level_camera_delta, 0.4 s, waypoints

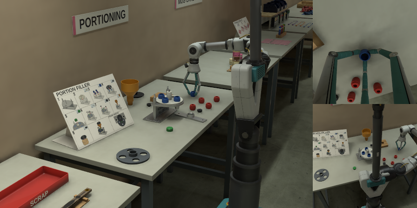R 243 877 2653, 0 100 0, 100 0 8, 32, tips 0 -22 199, 19 11 199, -20 12 199. Base. Camera 900, 0 34 94, 100 0 0

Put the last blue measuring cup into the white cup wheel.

R494464486500500500486t500515496i479488492m521487492
